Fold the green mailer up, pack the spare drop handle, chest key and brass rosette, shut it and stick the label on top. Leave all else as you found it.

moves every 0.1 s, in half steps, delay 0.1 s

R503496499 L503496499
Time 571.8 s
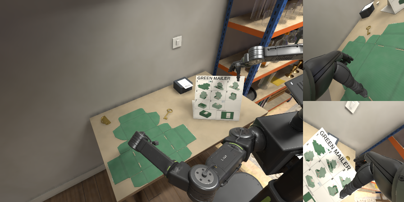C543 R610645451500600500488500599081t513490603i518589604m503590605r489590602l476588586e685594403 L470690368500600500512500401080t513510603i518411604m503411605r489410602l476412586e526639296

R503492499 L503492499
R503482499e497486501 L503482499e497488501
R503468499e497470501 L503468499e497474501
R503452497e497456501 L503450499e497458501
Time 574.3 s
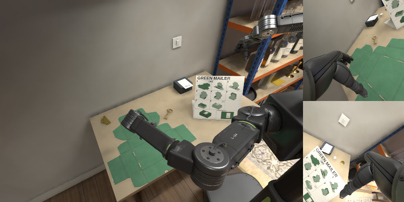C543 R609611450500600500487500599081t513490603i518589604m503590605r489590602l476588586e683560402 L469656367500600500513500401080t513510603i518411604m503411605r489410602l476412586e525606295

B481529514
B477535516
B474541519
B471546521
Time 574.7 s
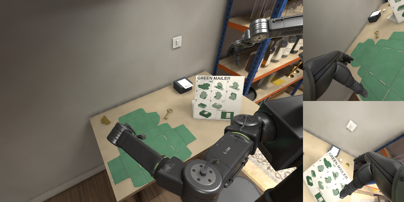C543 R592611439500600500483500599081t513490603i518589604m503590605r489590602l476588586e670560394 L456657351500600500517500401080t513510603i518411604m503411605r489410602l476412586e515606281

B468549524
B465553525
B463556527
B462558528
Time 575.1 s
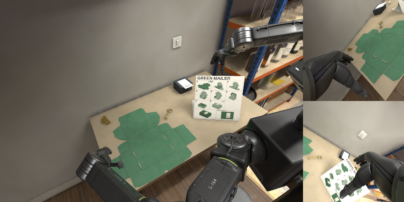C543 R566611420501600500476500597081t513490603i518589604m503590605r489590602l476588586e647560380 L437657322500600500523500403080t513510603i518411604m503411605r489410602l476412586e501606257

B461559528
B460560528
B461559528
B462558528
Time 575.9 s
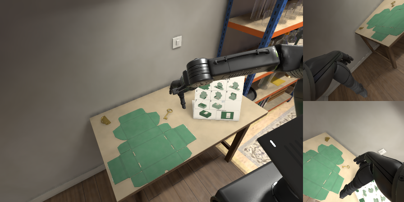C543 R511611365501600500461500592081t513490603i518589604m503590605r489590602l476588586e597560341 L399657248500600500539500408080t513510603i518411604m503411605r489410602l476412586e473605194

B473540519
B477536516
B481530514
B486523511
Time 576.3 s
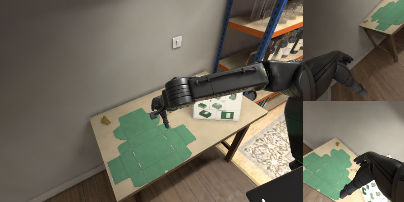C543 R493611344500600500455500590081t513490603i518589604m503590605r489590602l476588586e581560324 L388656220500600500544500410080t513510603i518411604m503411605r489410602l476412586e465605171

B490516508
B494509505
hold
hold
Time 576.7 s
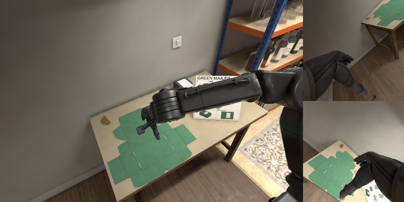C543 R486611334501600500453500588081t513490603i518589604m503590605r489590602l476588586e574560317 L384657208500600500547500412080t513510603i518411604m503411605r489410602l476412586e463605161

hold
hold
hold
hold
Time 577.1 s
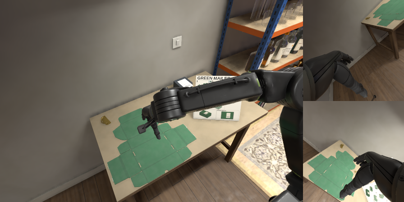C543 R486611335500600500453500588081t513490603i518589604m503590605r489590602l476588586e574560317 L385656209500600500547500412080t513510603i518411604m503411605r489410602l476412586e462605161

hold
hold
hold
hold
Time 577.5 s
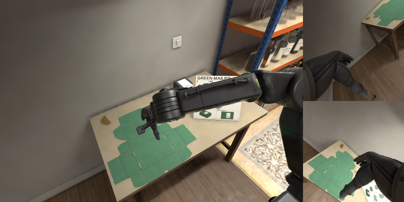C543 R486611335500600500453500588081t513490603i518589604m503590605r489590602l476588586e574560317 L384656209500600500547500412080t513510603i518411604m503411605r489410602l476412586e462605161

hold
L502496501
L499492513502504501500
L493486540507508505500e479500511
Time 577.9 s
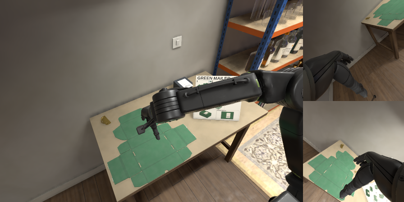C543 R486611335501600500453500588081t513490603i518589604m503590605r489590602l476588586e574560317 L384657209500600500547500412080t513510603i518411604m503411605r489410602l476412586e462605161

L485480578514516508500e464500521
L478476618522522509500e446496535
L477474660531530510500e427498551
L482472697539534509500e413508565
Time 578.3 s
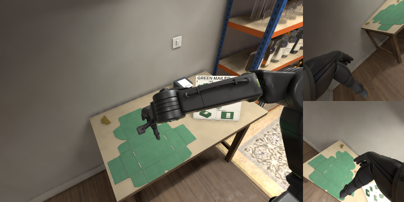C543 R486611335500600500453500588081t513490603i518589604m503590605r489590602l476588586e574560317 L382654220497600507539507408080t513510603i518411604m503410605r489410602l476412586e457605164

L494476727547534505500e406520577
L510482748558532501500e401538590
L526490761565526493500e400560603
L540502759571516482500e408586610
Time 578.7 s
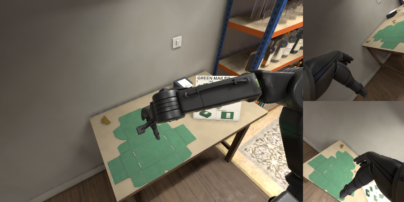C543 R486611335500600500453500588081t513490603i518589604m503590605r489590602l476588586e574560317 L380650265500593537517536409080t513510603i518411604m503410605r489410602l476412586e437609182

L549520746572504468500e421612615
Re496500499 L549540723569488454500e441634614
L542568692562474440500e464656610
L533604654547460428500
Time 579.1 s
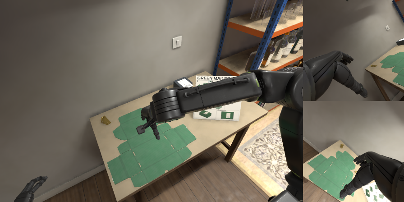C543 R486611335500600500453500588081t513490603i518589604m503590605r489590602l476588586e574560317 L388652303515572567523564426080t513510603i518411604m503410605r489410602l476412586e427624197

L521642619528448423500
L516680598499442429500
L527700592467448447500e561664598
L551688597439468474500e558626617
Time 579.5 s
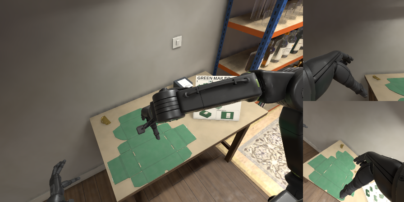C543 R486611335500600500453500588081t513490603i518589604m503590605r489590602l476588586e574560317 L392674328521549584567556451080t513510603i518411604m503410605r490410602l476412586e428653213

L578652603420494497500e549582630
L592604600413516514500e538546637
L597560589414530523500e529516636
L594524573422538526500e524494627
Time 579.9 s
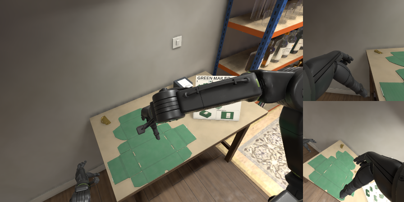C543 R486611335500600500453500588081t513490603i518589604m503590605r489590602l476588586e574559317 L402704345517578560576529442080t513510603i518411604m503410605r490410602l476412586e436670233

L587498557430542527500e522480616
L580484542439542526500e521474602
L570476529447540520500e520472587
L557472520457534518500e518474571
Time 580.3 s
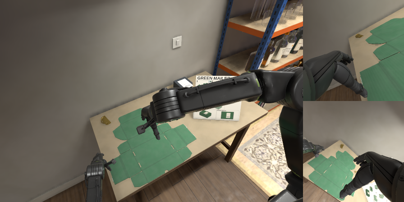C543 R486611335501600500453500588081t513490603i518589604m503590605r489590602l476588586e574559316 L419708355511599513553505415080t513510603i518411604m503410605r490410602l476412586e441666257

L543472512467526513500e515478555
L529478507477518508500
hold
hold
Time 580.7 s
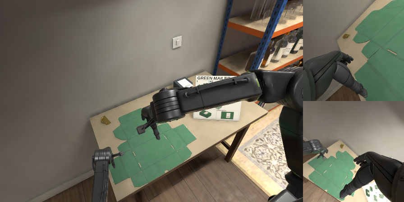C543 R486611335500600500453500588081t513490603i518589604m503590605r489590602l476588586e574559316 L425704357504600493540492409080t513510603i518411604m503410605r490410602l476412586e443663264

hold
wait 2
L503494499
L505492498
hold
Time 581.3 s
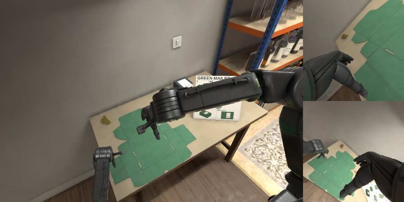C543 R486611335500600500453500588081t513490603i518589604m503590605r489590602l476588586e574559316 L426704357504600492539491408080t513510603i518411604m503410605r490410602l476412586e443663264

hold
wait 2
R500498500500498500500
R496500500499494502500e495514519
R485504501497486501500e492526533
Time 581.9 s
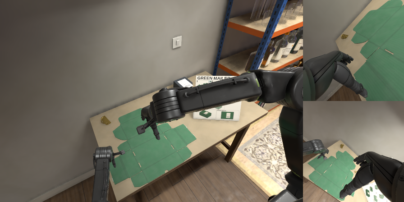C543 R486611335501600500453500588081t513490603i518589604m503590605r489590602l476588586e574560317 L426703357504600492539491408080t513510603i518411604m503410605r490410602l476412586e443663264

R474508505497478503500e487540551
R463512512495472507500e484554564
R458516520494468510500e483572577
R455518532492466514500e484592586
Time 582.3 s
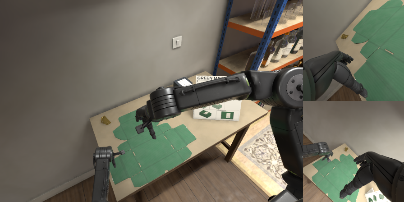C543 R480613336499600498441501581081t513490603i518589604m503590605r489590602l476588586e572565324 L426703357504600492539491408080t513510603i518411604m503410605r490410602l476412586e443663264

R457522550494466517500e486612591
R463530574494470521500e493632591
R475542600495476524500e499648587
R491560625498486523500e508664578
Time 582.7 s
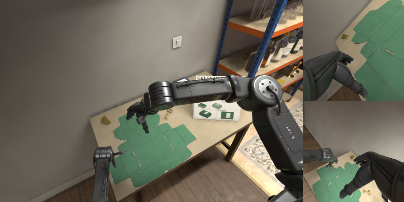C543 R472617345490599493426497567081t513490603i518589604m503590605r489590602l476588586e570582338 L426703357504600492539491408080t513510603i518411604m503410605r490410602l476412586e443663264

R511584650498496521500e514674565
R536612668501506515500e526682549
R567642678501514509500e537684531 Le502500505
R595670676503520499500e546678513
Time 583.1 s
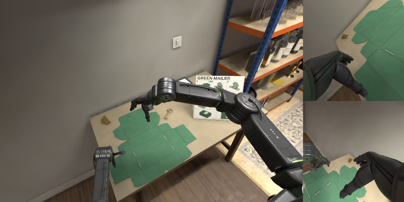C543 R474633372479597491425490565081t513490603i518589604m503590605r489590602l476588586e572611350 L426703357504600492539491408080t513510603i518411604m503410605r490410602l476412586e443663264

R623694665502524490500e553668497
R643706645501526481500e556652483
R658706619500526477500e556638472
R662696590500524472500e553616467
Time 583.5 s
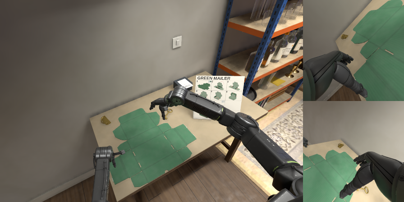C543 R498670402485599493435496576081t513490603i518589604m503590605r489590602l476588586e583645350 L426703357504600492539491408080t513510603i518411604m503410605r490410602l476412586e442663264

R656674562500520472500e550596466
R639646539500516472500e543574467
R615614523499512476500e532556472
R581576512498508482500e519536479
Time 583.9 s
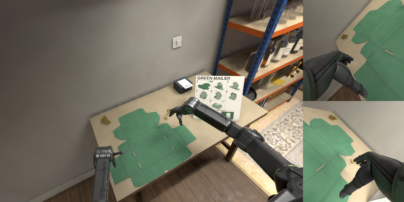C543 R521696411499600493443505582081t513490603i518589604m503590605r489590602l476588586e591657346 L426703357504600492539491408080t513510603i518411604m503410605r490410602l476412586e442663264

R545540505
R519514501
L501496498
hold
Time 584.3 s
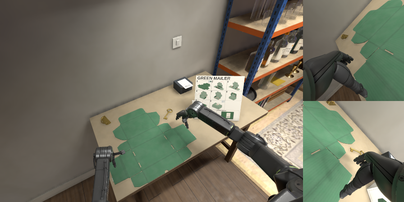C543 R530704412504600492446509583081t513490603i518589604m503590605r489590602l476588586e594662343 L426703357504600492539491408080t513510603i518411604m503410605r490410602l476412586e442663264

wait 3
R501492496
R502492494
hold
hold
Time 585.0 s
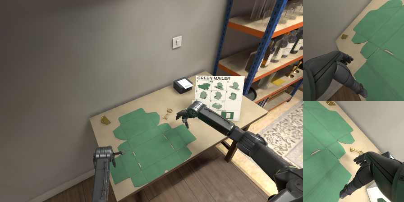C543 R530703412504600493446509584081t513490603i518589604m503590605r489590602l476588586e594662343 L426703357504600492539491408080t513510603i518411604m503410605r490410602l476412586e442663264

hold
R498538495 L498538495
R495574492 L495574492
R495578490 L495578490
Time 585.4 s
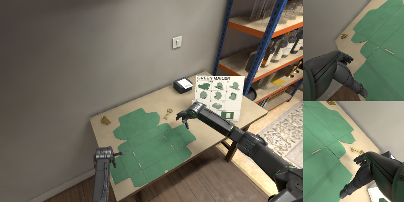C543 R529707412504600492446509583081t513490603i518589604m503590605r489590602l476588586e594662343 L426707357504600492539491408080t513510603i518411604m503410605r490410602l476412586e443663264

R499550491 L498550493
R501526492 L502528494
R506516490 L506516490
R515510472 L516508470
